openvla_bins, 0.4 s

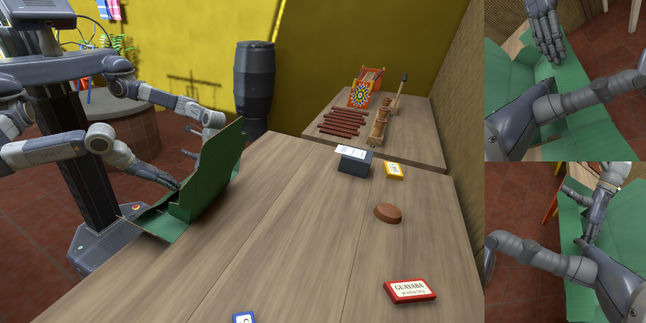R -322 104 776, -17 88 44, 86 -9 51, 96, tips 122 1 31, 27 143 97, 7 153 103, -13 145 96, -38 123 85. L -141 73 907, 6 74 67, 32 -65 69, 96, tips 122 -1 31, 26 -144 96, 3 -157 96, -18 -145 97, -38 -123 85. Base. Camera 1334, 1 -85 -53

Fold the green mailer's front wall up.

128 128 128 128 128 128 255 128 128 128 128 128 128 123 130 124 122 127 130 128 128 128 128 128 128 128 128 128 255 128 128 128 129 130 129 131 129 128 128 129 129 128 128 128 128 128 128
